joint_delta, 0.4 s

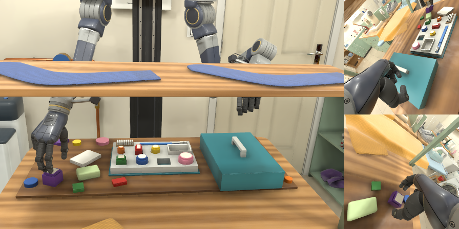R joints 23 35 -28 73 0 -71 27, 620 -282 76, 0 0 -100, 93 -38 -1, 62, tips 15 8 125, 23 85 126, 6 85 126, -10 40 66, -21 40 59. L joints 45 25 -17 101 41 -102 -46, 455 309 151, 0 0 -100, -82 58 0, 11, tips 18 -28 107, 17 -66 108, 6 -44 74, -10 -40 66, -21 -39 60. Torso joints 688. Base. Camera 1468 -67 541, -93 12 -35, 11 99 4

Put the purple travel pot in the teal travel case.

R505506507482496511504499t500500500i500500500m500500500r500500499l500499500 L500500500500500500500501t500500500i500500500m500500500r500500499l500500500 B500500500
